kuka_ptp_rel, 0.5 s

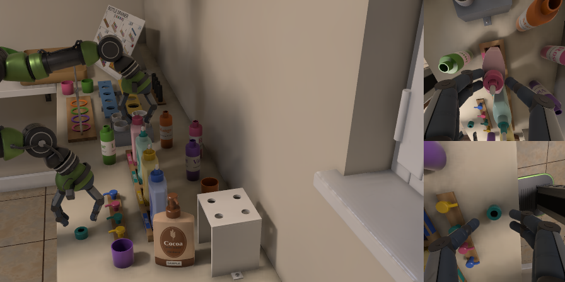R joints -12 -20 105 -14 -48 -157, 390 -173 62, -2 0 -100, -100 8 2, 52, tips 0 -35 145, 12 34 146, -12 34 147. L joints -4 11 91 9 -63 167, 595 172 162, -2 0 -100, 96 -28 -2, 37, tips 0 28 146, 12 -26 147, -12 -26 147. Torso joints 837. Base. Camera 431 -1274 812, 24 86 -45, 96 -27 0

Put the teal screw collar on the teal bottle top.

R: GRIP(51.9)
L: PTP_REL {A1 0.11, A2 0.08, A3 -0.11, A4 0.28, A5 -0.12, A6 0.11}
L: GRIP(24.0)
L: SET_thumb({thumb_x 0.0, thumb_y -6.9, thumb_z -0.1})
L: SET_index({index_x 0.0, index_y 6.1, index_z 0.1})
L: SET_middle({middle_x 0.0, middle_y 6.1, middle_z 0.1})
